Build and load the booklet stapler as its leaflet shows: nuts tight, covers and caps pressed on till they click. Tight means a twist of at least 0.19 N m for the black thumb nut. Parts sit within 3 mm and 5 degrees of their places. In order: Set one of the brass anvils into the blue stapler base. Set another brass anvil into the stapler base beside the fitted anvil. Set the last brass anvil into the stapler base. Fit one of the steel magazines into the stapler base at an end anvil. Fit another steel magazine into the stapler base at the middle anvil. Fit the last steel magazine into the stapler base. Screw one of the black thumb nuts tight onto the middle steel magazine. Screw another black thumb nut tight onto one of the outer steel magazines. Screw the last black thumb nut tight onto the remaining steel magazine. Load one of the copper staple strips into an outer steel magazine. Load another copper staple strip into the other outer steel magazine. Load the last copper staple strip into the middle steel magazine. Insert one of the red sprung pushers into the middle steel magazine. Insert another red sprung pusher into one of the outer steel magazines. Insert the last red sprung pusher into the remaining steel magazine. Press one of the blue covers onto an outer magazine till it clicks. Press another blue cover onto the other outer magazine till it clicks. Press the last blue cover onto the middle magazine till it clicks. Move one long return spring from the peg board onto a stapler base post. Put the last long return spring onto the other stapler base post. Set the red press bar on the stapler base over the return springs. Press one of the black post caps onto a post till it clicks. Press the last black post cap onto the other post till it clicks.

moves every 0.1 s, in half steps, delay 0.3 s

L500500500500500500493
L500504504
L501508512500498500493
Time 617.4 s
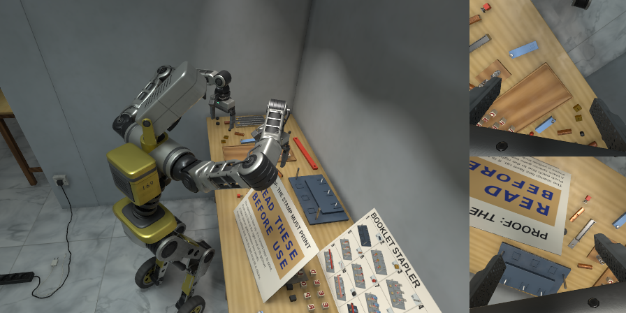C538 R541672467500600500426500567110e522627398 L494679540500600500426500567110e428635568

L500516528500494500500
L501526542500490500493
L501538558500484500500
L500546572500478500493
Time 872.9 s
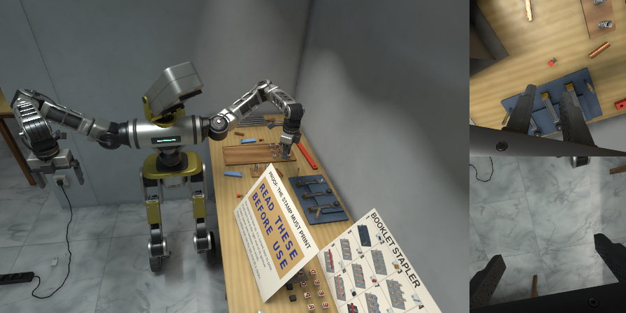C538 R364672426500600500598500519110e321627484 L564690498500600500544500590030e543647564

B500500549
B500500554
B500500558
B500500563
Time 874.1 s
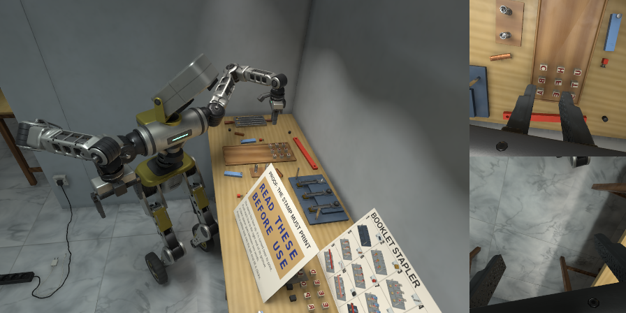C538 R423672404500600500574500567110e354627433 L557690569501600500491500600030e505647613

B500500582
B500500581
B500500580
B500500579
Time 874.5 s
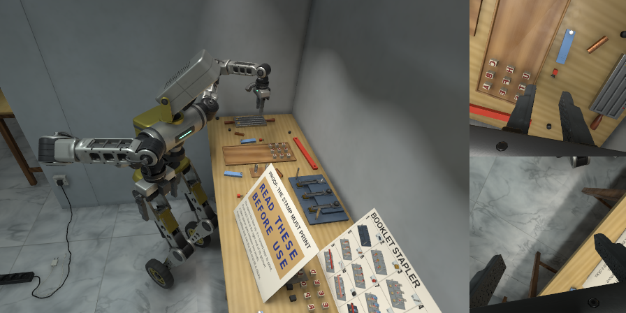C538 R453672405500600500555500584110e379627416 L540691599501600500466500594030e479647628

B500500576
B500500573
B500500570
B500500566
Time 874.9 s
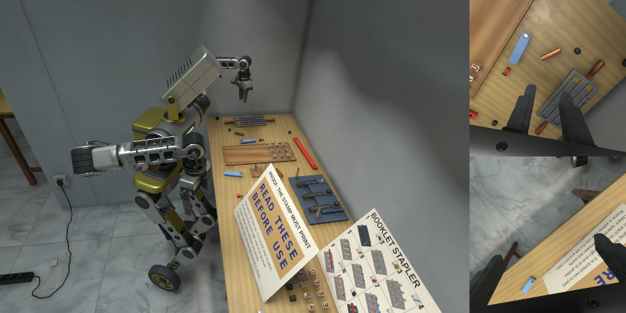C538 R480672413500600500533500595110e406627405 L518690623501600500444500583030e451647637

B500500561
B500500556
L501500498 B500500551
R498500499 B500500545
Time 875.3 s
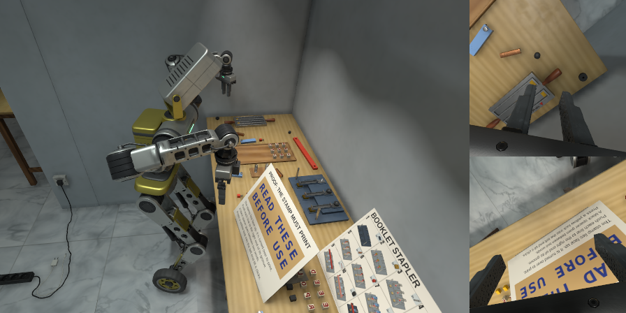C538 R502672426500600500512500599110e431627402 L494691638500600500428500569030e425647638

B500500539
B500500533
B500500527
B500500520
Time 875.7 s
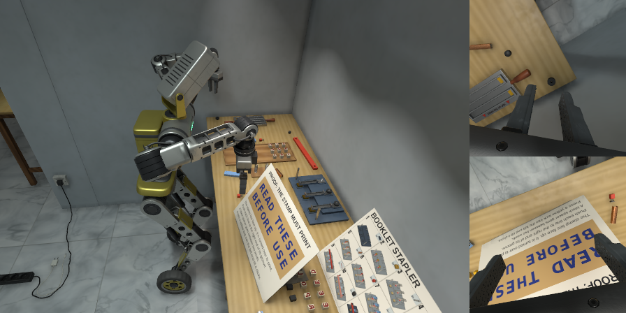C538 R515672437500600500497500600110e450627403 L475691646500600500418500558030e407647635

B500500513
R498500499 L503500500
hold
hold
